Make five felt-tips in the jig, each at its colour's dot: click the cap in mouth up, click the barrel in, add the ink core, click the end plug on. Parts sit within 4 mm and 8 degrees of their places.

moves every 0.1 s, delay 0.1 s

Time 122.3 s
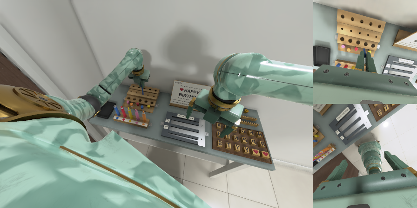C553 R546593294501600500581500441110e605528251 L481625378505598519597500474007e435592313

L455486468e451490476
L454486468e453487473
L455486469e458487470
L459488471e467490470
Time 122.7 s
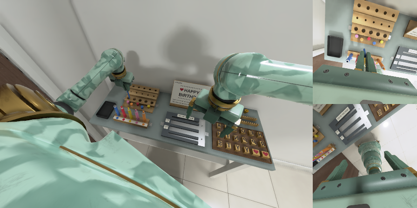C553 R546592294501600500581500441110e605528251 L461619365505598519597500474007e414589302

L463490474e475494470
L473500481e487502474
L481510487e497508479
L490510494e502508487
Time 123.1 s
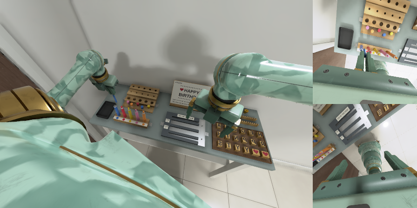C553 R546593294501600500581500441110e605528251 L446616354505598519596500474007e404588289

L497505498
L500502499
L500501499499500500500
hold
